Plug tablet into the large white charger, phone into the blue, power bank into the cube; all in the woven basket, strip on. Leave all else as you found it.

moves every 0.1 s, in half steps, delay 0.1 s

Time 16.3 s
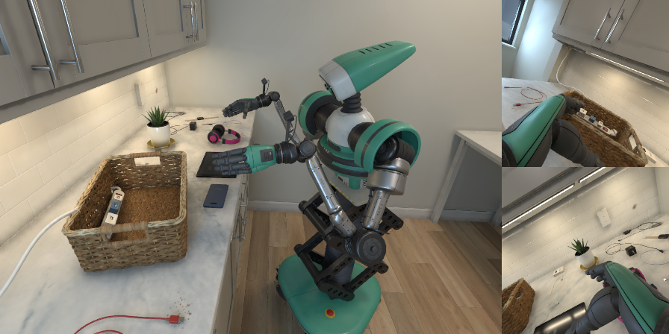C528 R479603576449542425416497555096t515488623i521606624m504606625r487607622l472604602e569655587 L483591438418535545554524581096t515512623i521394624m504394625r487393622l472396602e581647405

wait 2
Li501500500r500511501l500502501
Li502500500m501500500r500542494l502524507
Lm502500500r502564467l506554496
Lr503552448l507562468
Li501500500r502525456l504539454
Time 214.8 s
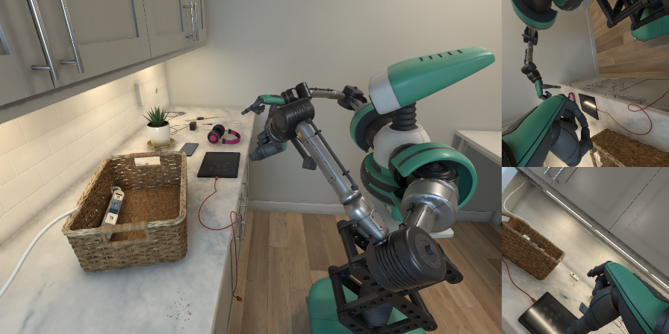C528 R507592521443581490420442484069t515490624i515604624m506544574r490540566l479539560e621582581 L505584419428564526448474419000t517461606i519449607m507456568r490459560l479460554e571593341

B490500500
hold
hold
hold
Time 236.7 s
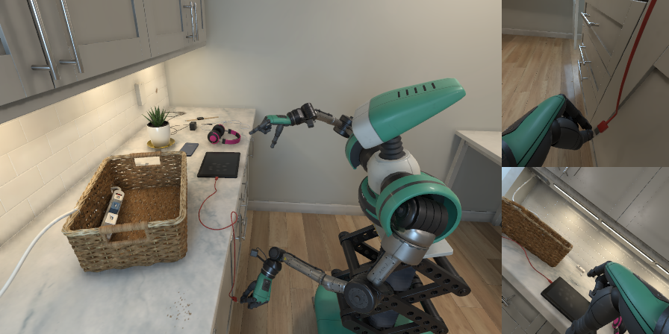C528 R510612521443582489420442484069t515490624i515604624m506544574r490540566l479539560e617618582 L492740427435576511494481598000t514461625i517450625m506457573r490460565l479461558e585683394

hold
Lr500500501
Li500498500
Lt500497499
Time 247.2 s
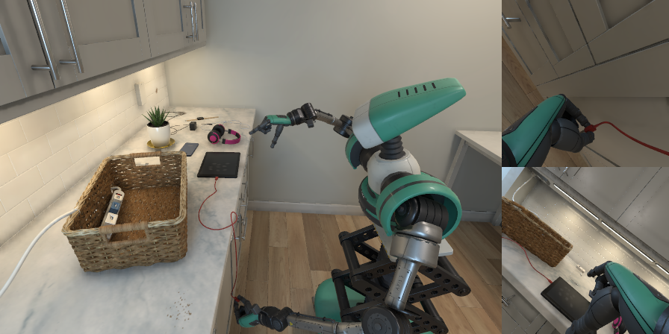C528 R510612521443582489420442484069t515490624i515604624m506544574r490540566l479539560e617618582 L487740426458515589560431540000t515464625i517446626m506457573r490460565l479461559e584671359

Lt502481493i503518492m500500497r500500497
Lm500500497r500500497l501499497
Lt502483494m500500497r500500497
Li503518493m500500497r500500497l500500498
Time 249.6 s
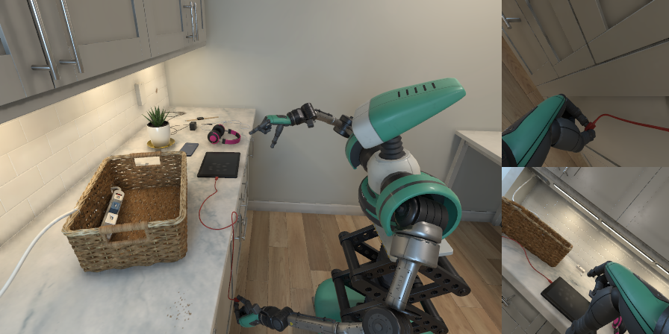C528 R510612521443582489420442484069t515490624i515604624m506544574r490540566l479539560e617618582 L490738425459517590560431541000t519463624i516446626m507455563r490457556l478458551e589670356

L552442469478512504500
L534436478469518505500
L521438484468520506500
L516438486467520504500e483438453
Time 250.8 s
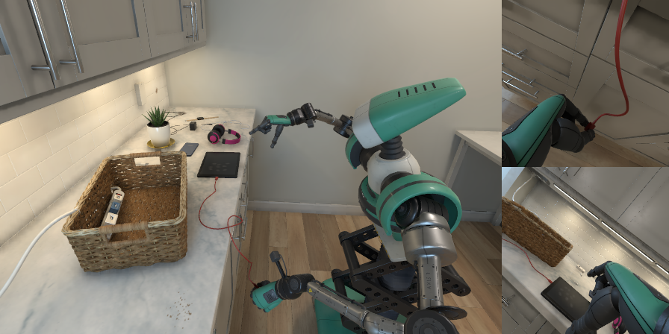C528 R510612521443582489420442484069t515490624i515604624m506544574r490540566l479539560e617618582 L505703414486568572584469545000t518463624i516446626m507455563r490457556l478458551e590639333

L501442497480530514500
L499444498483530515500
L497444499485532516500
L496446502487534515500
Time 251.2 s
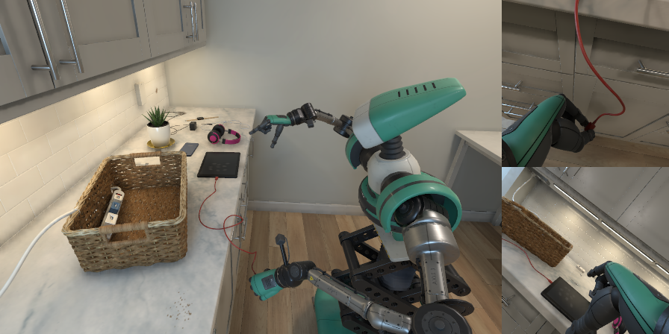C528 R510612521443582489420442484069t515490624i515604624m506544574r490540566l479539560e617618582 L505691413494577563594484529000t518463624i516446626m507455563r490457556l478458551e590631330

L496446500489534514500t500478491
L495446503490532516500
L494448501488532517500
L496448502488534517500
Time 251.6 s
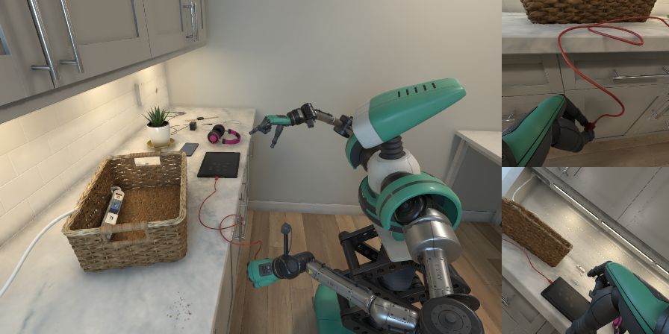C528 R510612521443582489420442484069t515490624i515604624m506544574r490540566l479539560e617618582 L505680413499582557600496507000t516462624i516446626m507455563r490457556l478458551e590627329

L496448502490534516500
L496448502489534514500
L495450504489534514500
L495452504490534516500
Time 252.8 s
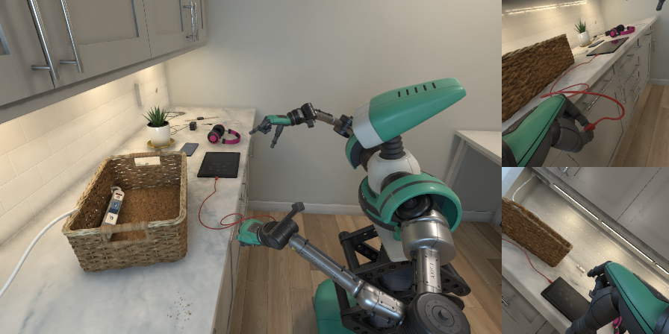C528 R510612521443582489420442484069t515490624i515604624m506544574r490540566l479539560e617618582 L503653416506594535576518437000t515462624i516446626m507455563r490457556l478458551e582627332

L498462510491536513500
L498462510491534513500
L499464507491534513500
L499466507489534514500
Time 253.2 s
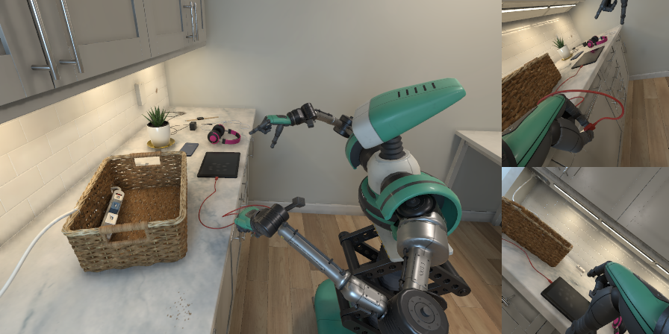C528 R510612521443582490420442484069t515490624i515604624m506544574r490540566l479539560e617618582 L502644418505596526552520417000t515462624i516446626m507455563r490457556l478458551e573629337

L498466510490534516500
L498468510488532517500
L500472509486530517500
L502476508484528518500
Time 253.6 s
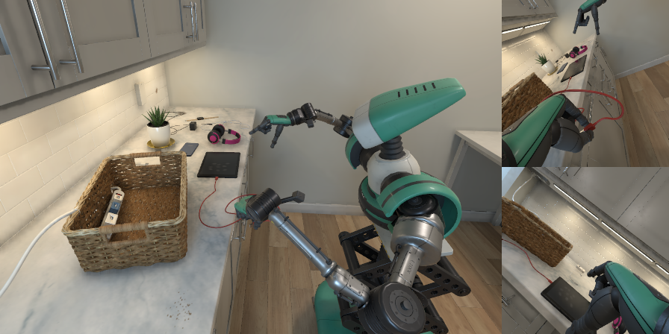C528 R510612521443582490420442484069t515490624i515604624m506544574r490540566l479539560e617618582 L502637419499599517528517405000t515462624i516446626m507455563r490457556l478458551e565629342

L502480510483528521500
L502482510481526522500
L502484510482524524500
L504486509482524524500
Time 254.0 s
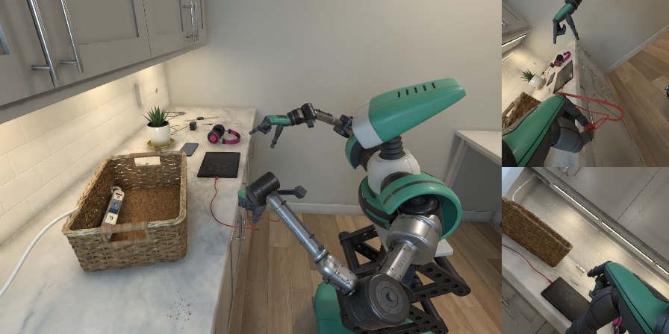C528 R510612521443582490420442484069t515490624i515604624m506544574r490540566l479539560e617618582 L501633420488599507509508401000t515462624i516446626m507455563r490457556l478458551e561627345

L504488509482524524500
L504486509482524524500
L504486509481524522500
L504488509481524522500
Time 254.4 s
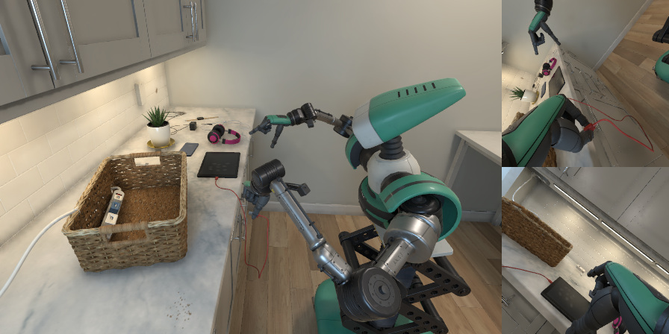C528 R510612521443582490420442484069t515490624i515604624m506544574r490540566l479539560e617618582 L501630422471596498491495401000t515462624i516446626m507455563r490457556l478458551e558625348

L504488509481524524500
L504488509481524524500
L503488507482524524500
L503488507482524524500
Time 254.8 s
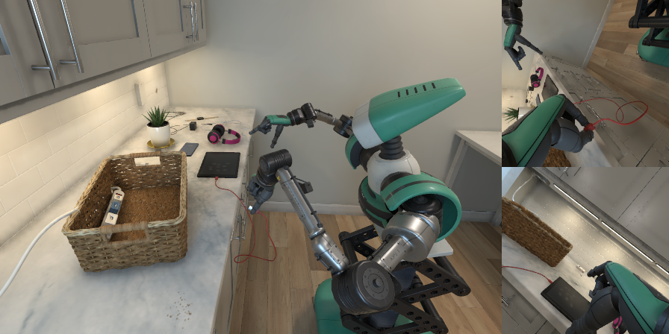C528 R510612521443582489420442484069t515490624i515604624m506544574r490540566l479539560e617618582 L501628424454589491476478405000t515462624i516446626m507455563r490457556l478458551e556623350

L503488507482524524500
L503488507482524524500
L503490507481524522500e496486502
L503490507481524522500
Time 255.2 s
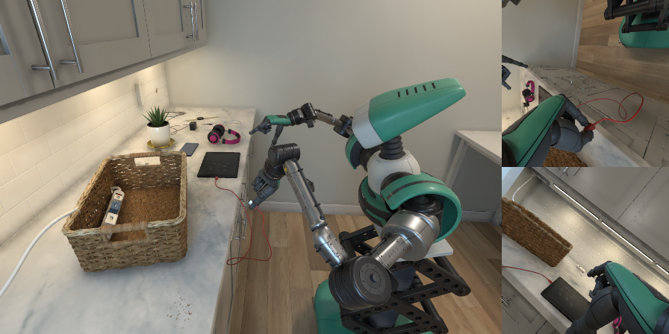C528 R510612521443582489420442484069t515490624i515604624m506544574r490540566l479539560e617618582 L501625425436576490464459416000t515462624i516446626m507455563r490457556l478458551e554620351

L503488505482524524500
L503490505487520519500
hold
L500498500498502501500
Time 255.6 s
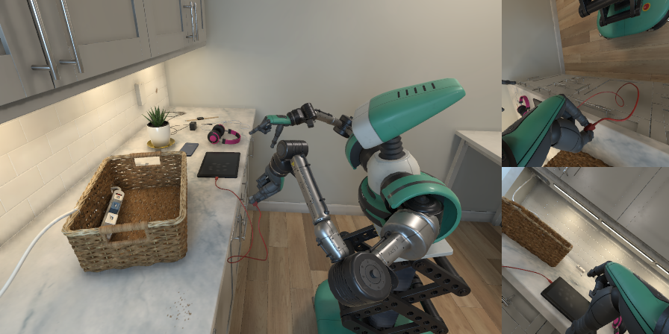C528 R510612521443582489420442484069t515490624i515604624m506544574r490540566l479539560e617618582 L501622427425566492459445427000t515462624i516446626m507455563r490457556l478458551e554619352

hold
hold
hold
hold
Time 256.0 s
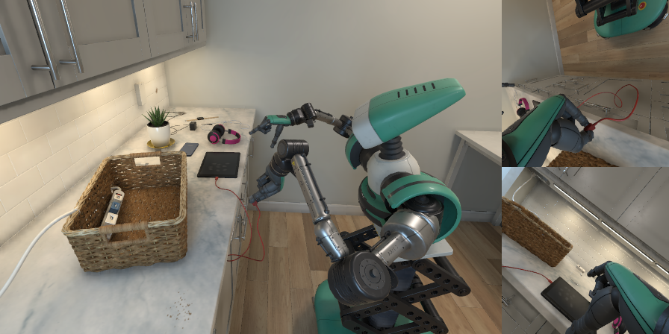C528 R510612521443582489420442484069t515490624i515604624m506544574r490540566l479539560e617618582 L501622427425565492459444428000t515462624i516446626m507455563r490457556l478458551e554619352

Lt504478491
hold
hold
hold
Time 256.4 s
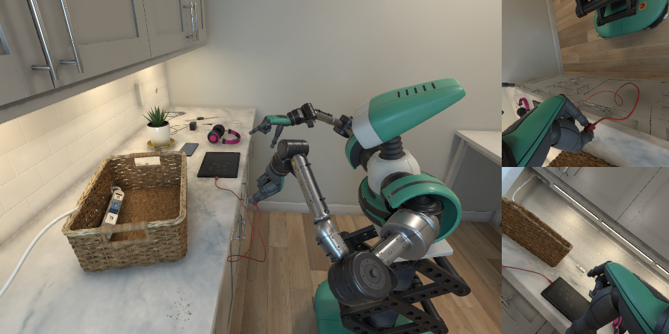C528 R510612521443582489420442484069t515490624i515604624m506544574r490540566l479539560e617618582 L501622427425565493459444428000t516462624i516446626m507455563r490457556l478458551e554619352

hold
hold
hold
hold
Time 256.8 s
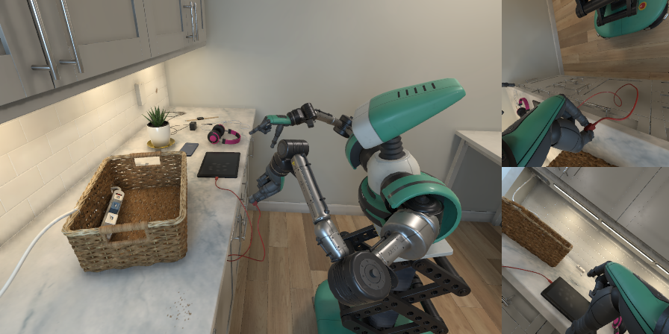C528 R510612521443582489420442484069t515490624i515604624m506544574r490540566l479539560e617618582 L501622427425565493459444428000t516462624i516446626m507455563r490457556l478458551e554619352

hold
hold
hold
hold
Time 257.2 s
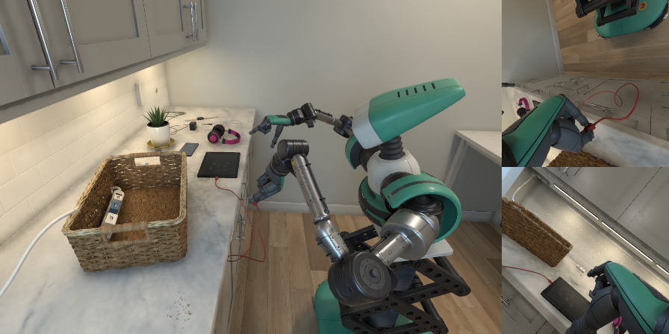C528 R510612521443582489420442484069t515490624i515604624m506544574r490540566l479539560e617618582 L501622427425565493459444428000t516462624i516446626m507455563r490457556l478458551e554619352

hold
hold
hold
hold
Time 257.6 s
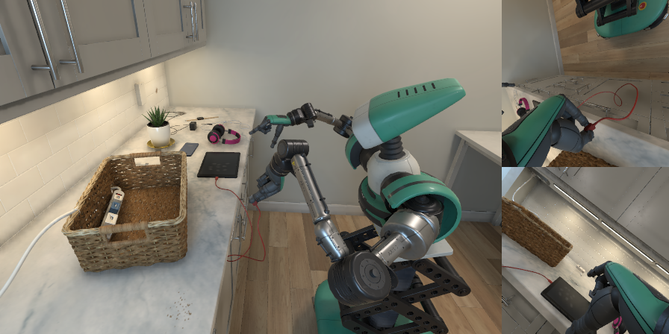C528 R510612521443582489420442484069t515490624i515604624m506544574r490540566l479539560e617618582 L501622427425565493459444428000t516462624i516446626m507455563r490457556l478458551e554619352

hold
hold
hold
hold
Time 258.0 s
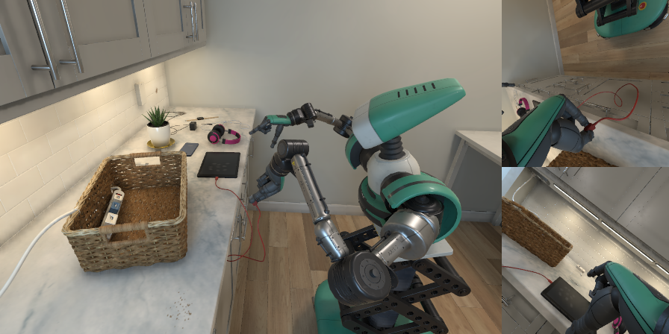C528 R510612521443582489420442484069t515490624i515604624m506544574r490540566l479539560e617618582 L501622427425565493459444428000t516462624i516446626m507455563r490457556l478458551e554619352

hold
L529470500505492497500
L555442499512486497500
L565428498514482496500
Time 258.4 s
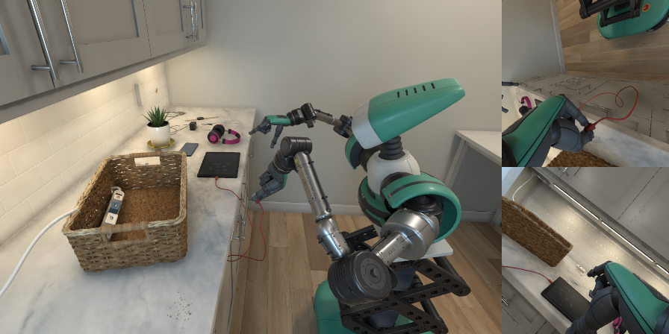C528 R510612521443582489420443484069t515490624i515604624m506544574r490540566l479539560e617618582 L505618427426566492461447425000t516462624i516446626m507455563r490457556l478458551e554618352

L564428499513482494500
L558424502513482494500
L551422505513482494500
L543418511515482493500e491446519
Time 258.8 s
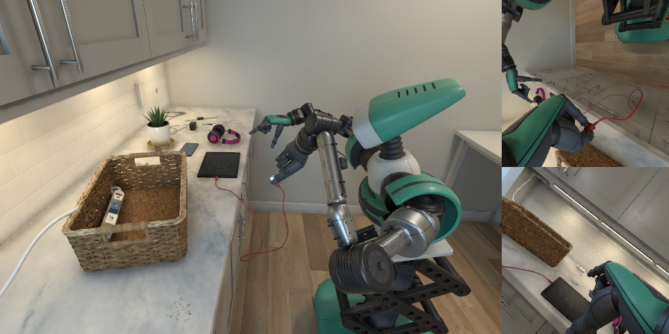C528 R510612521443582489420442484069t515490624i515604624m506544574r490540566l479539560e617618582 L520601427430570489471457415000t516462624i516446626m507455563r490457556l478458551e553609353

L533412518515482493500e499430516
L522410523513482494500e497426526
Re500502500 L514410525513484494500e499428531
L508408527513484494500e505426531
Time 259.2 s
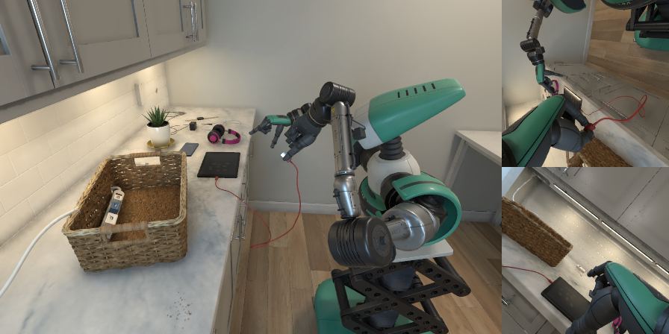C528 R511612521443582490420442484069t515490624i515604624m506544574r490540566l479539560e617618582 L525584431434574488479466408000t516462624i516446626m507455563r490457556l478458551e552598356

L506406528514482496500
L506408528514482496500
L505410529514484496500e516432539
L505410529514484496500e526428537
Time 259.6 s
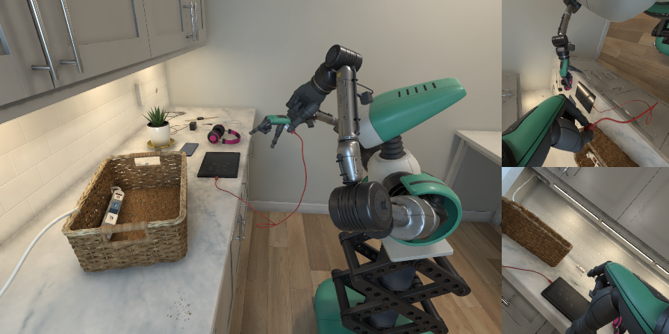C528 R511612521443582490420442484069t515490624i515604624m506544574r490540566l479539560e617618582 L526565437439578487489476403000t516462624i516446626m507455563r490457556l478458551e553583365

L507414525514484496500
L506444517508490498500
hold
hold
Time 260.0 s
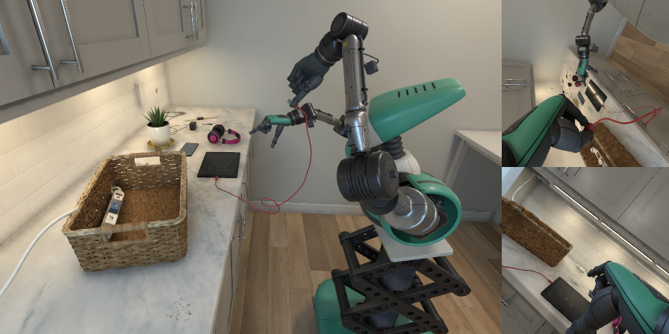C528 R511612521443582489420442484069t515490624i515604624m506544574r490540566l479539560e617618582 L528551441443581488498483401000t516462624i516446626m507455563r490457556l478458551e557571373

hold
hold
hold
L503500501
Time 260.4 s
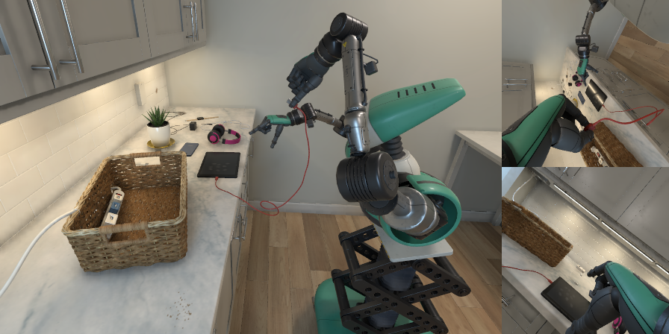C528 R511612521443582489420442484069t515490624i515604624m506544574r490540566l479539560e617618582 L527551441442581488498484401000t516462624i516446626m507455563r490457556l478458551e557571373

hold
hold
hold
hold
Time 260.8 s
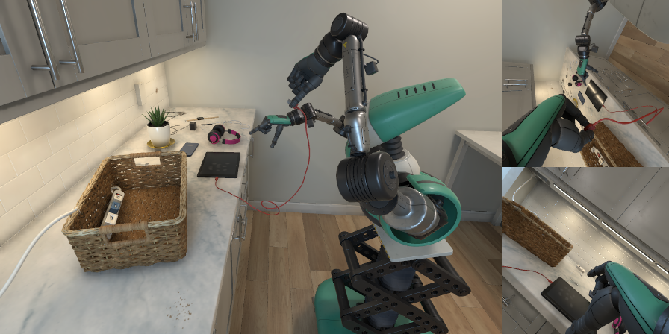C528 R510612521443582489420442484069t515490624i515604624m506544574r490540566l479539560e617618582 L527551441442581488498484401000t516462624i516446626m507455563r490457556l478458551e557571373

hold
hold
hold
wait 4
R502494499 L502494499
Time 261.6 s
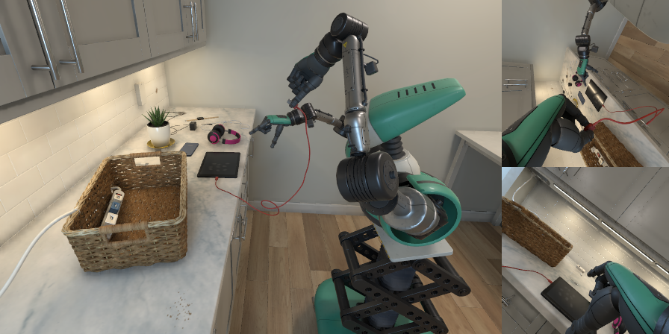C528 R510612521443582489420442484069t515490624i515604624m506544574r490540566l479539560e617618582 L527551441442581488498484401000t516462624i516446626m507455563r490457556l478458551e557571373

R504480498e506478499 L506480499e491494513
R504464500501500502500e513454499 L509464500501500502500e488484521
R504448500e522422499 L511450499e494470520
R504446498e530386497 L508446498e498464523
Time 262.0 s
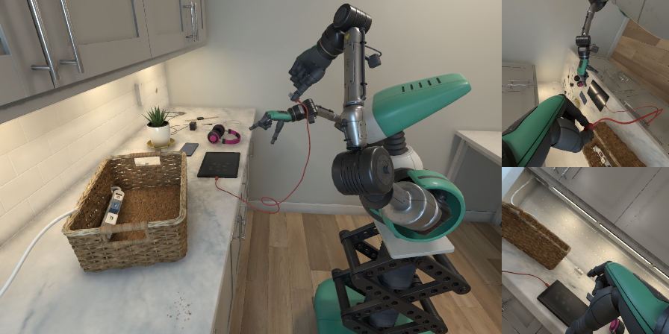C528 R511605521443581490420442484069t515490624i515604624m506544574r490540566l479539560e619609582 L529544441442580488498484401000t516462624i516446626m507455563r490457556l478458551e555567377

R500440500e537366494 L502444499e503458521
R499456498500500500500e531382490 L498454501e504462514
R498458501e523406492 L497460499e504466509
R499460498e515416491 L497458499e504464509
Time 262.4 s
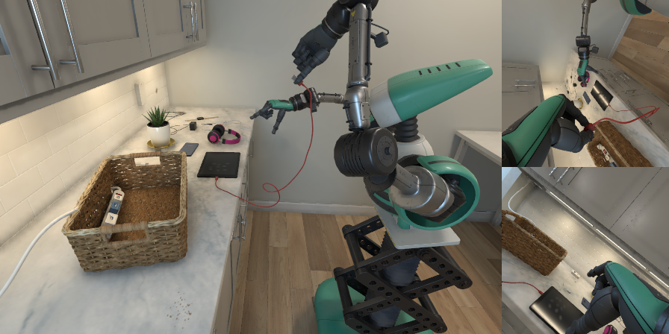C528 R511595521442581490421441484069t515490624i515604624m506544574r490540566l479539560e625588581 L529535441442580488498484401000t516462624i516446626m507455563r490457556l478458551e556561380

R499458498e512422492 L498458501e505464511
R500460500e508432494 L498462501e504468509
R498462501e506434493 L498462501e504466509
R497462499499500498500e504434494 L496462502e503468512
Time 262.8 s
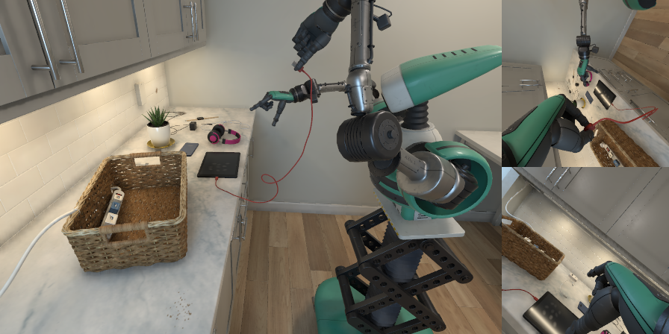C528 R511585521442581490420442484069t515490624i515604624m506544574r490540566l479539560e627568579 L529525441442580488498484401000t516462624i516446626m507455563r490457556l478458551e557551382

R497472499e502442495 L494470501e501474511
R497484499e499460498 L494484501e497486508
R497498499 L496496500499500498500e494502507
hold
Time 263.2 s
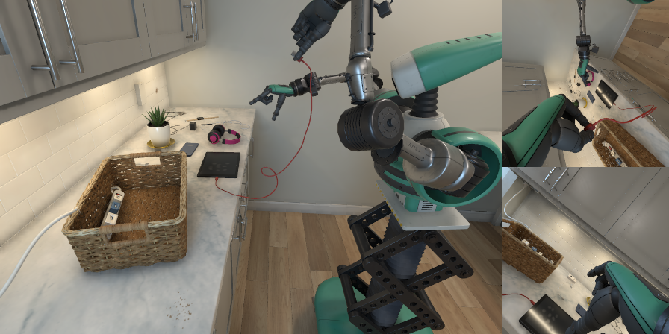C528 R511582521443582490420442484069t515490624i515604624m506544574r490540566l479539560e627558578 L528521441442581488498484401000t516462624i516446626m507455563r490457556l478458551e557548384

hold
hold
hold
hold
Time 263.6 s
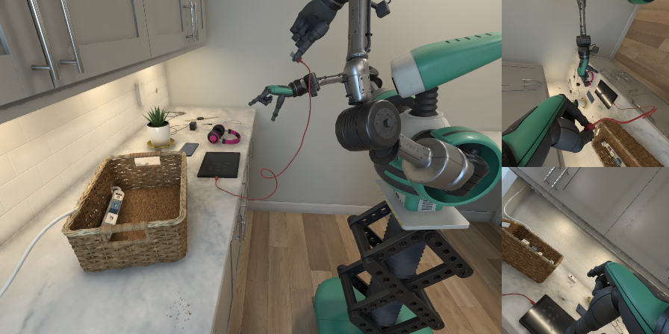C528 R510582521443582490420442485069t515490624i515604624m506544574r490540566l479539560e627559578 L527521441443581488498484401000t516462624i516446626m507455563r490457556l478458551e557548385

L502498499
hold
hold
B502502500
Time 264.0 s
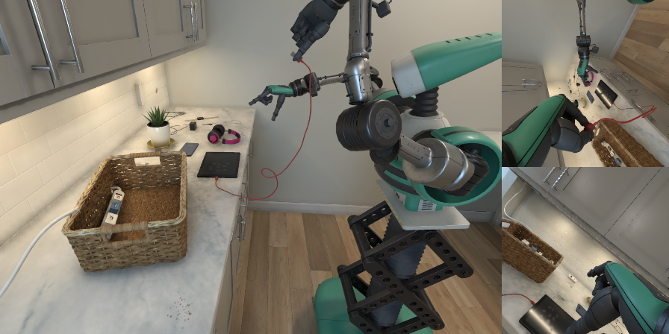C528 R510582521443582490420442484069t515490624i515604624m506544574r490540566l479539560e627559578 L527521441443581488498483401000t516462624i516446626m507455563r490457556l478458551e557548385

B506505500
B512509500
B517513500
L491502495502500499500 B521517500
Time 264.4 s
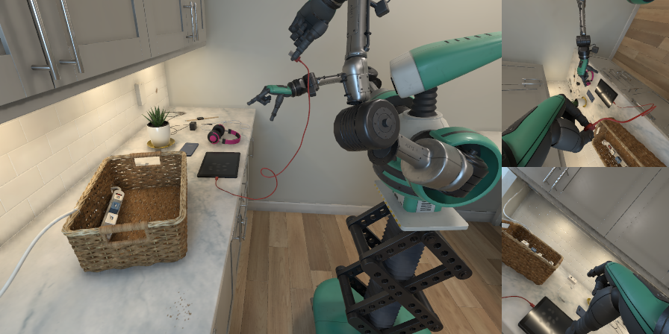C528 R506582518443581490420442485069t515490624i515604624m506544574r490540566l479539560e623559575 L524521438442581488498483401000t516462624i516446626m507455563r490457556l478458551e552548382

B525521500
B530524499
L501498497 B533526499
B536528500
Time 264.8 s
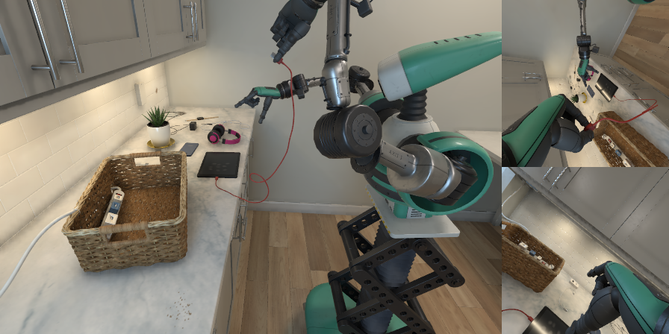C528 R493582509443581490420442485069t515490624i515604624m506544574r490540566l479539560e610559566 L510521429442581488498484401000t516462624i516446626m507455563r490457556l478458551e539548373

B538530500
B541532499
B542533499
B543534500
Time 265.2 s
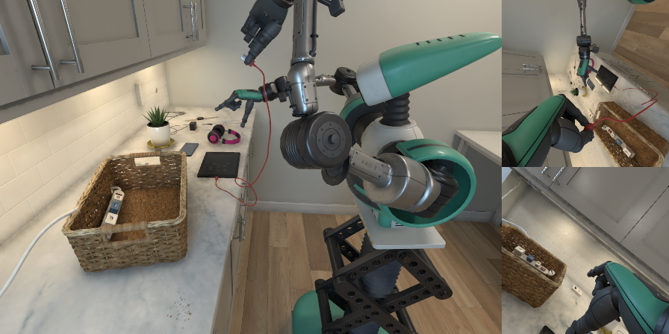C528 R475582497443582490420442485069t515490624i515604624m506544574r490540566l479539560e592559554 L492521418442581488497484401000t516462624i516446626m507455563r490457556l478458551e521548361

B543534500
B542534500
B541533499
B539532499
